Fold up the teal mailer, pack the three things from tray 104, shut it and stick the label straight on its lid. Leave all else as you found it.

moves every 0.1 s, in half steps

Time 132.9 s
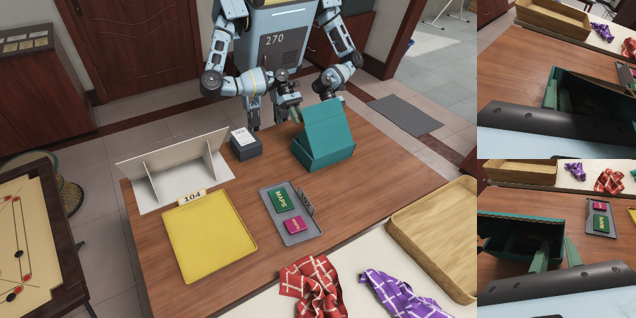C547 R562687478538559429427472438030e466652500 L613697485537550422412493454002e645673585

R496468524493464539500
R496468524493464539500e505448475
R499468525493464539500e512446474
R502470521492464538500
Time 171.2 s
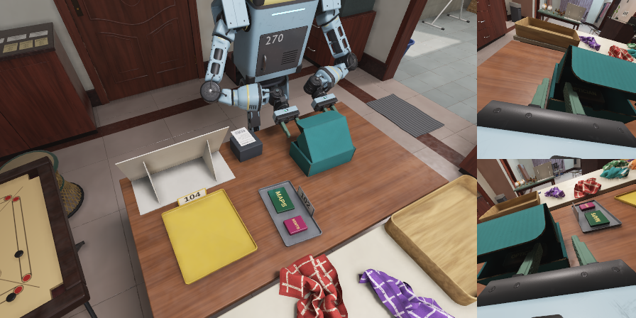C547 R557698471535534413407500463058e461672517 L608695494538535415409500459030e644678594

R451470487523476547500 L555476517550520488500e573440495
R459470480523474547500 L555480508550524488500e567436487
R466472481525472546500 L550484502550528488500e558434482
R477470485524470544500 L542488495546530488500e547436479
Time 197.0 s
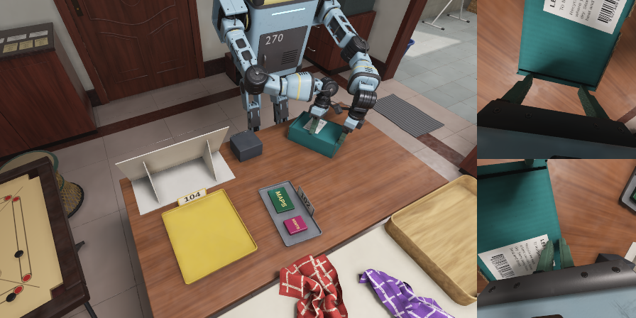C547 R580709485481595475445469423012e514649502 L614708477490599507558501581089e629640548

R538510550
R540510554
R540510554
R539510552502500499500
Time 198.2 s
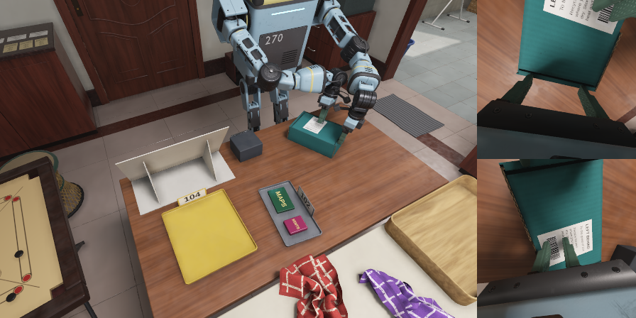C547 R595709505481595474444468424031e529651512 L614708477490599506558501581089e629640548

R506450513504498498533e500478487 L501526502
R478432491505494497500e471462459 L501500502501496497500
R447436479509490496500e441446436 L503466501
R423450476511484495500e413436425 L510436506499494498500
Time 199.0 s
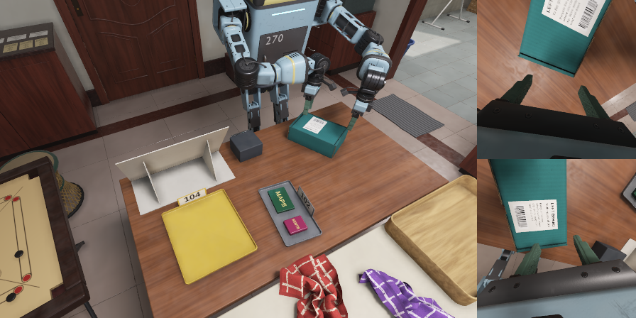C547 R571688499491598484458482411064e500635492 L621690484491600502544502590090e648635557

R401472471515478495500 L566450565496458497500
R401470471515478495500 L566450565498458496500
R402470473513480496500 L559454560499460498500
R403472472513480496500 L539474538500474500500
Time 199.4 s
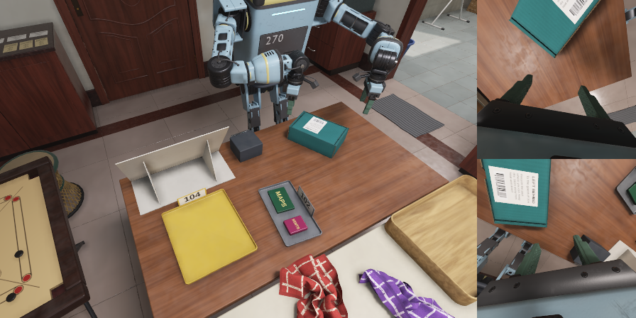C547 R550681492497600494472493404064e475632490 L635678497494600497516504599090e664633572

R409474474513480496500 Le513492513
R442486482510488497500
hold
hold
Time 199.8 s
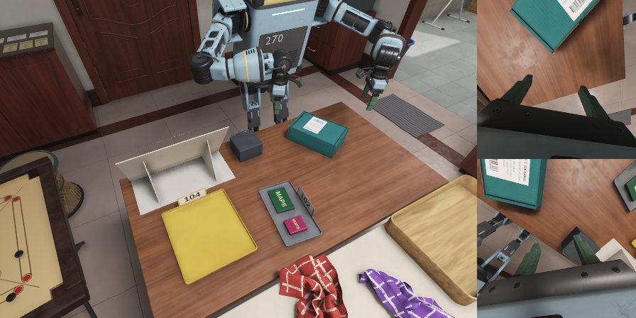C547 R537677489501600500481500402064e460629493 L637677499494600497512504599090e666632574

hold
R500502500
hold
R496504502
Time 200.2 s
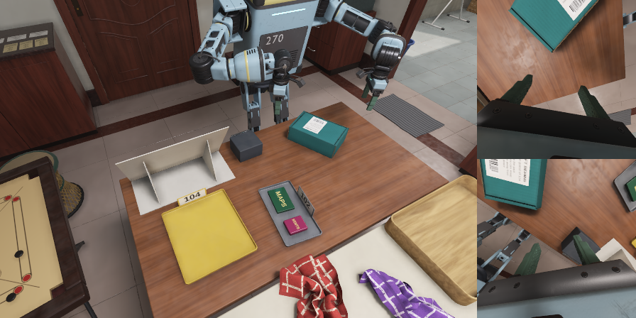C547 R538677489500600500480500402064e461629493 L637677499494600497512504599090e666632574

L498506501
hold
hold
hold
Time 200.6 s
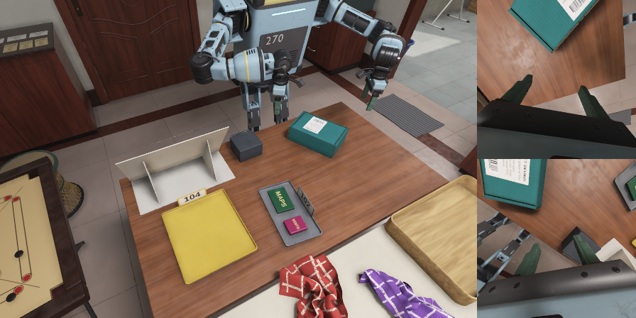C547 R537677489500600500480500402064e460629493 L637678499494600497512504599090e666632574

hold
hold
hold
hold
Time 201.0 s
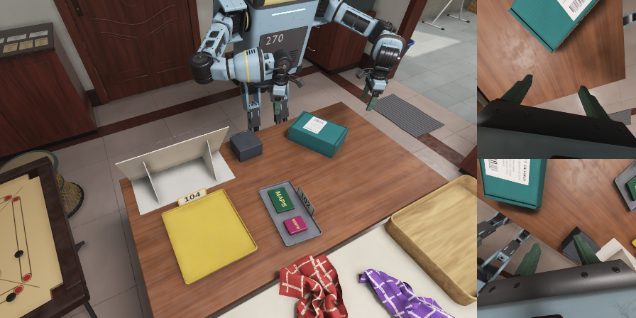C547 R537677489500600500480500402064e460629493 L637678499494600497512504599090e666632574

hold
hold
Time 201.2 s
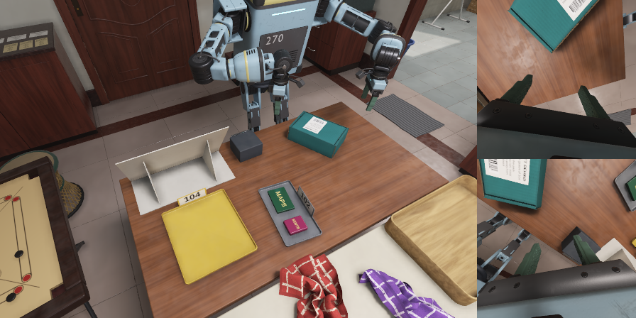C547 R537677489500600500480500402064e460629493 L637678499494600497512504599090e666632574

hold
hold
hold
hold
L500500500
done
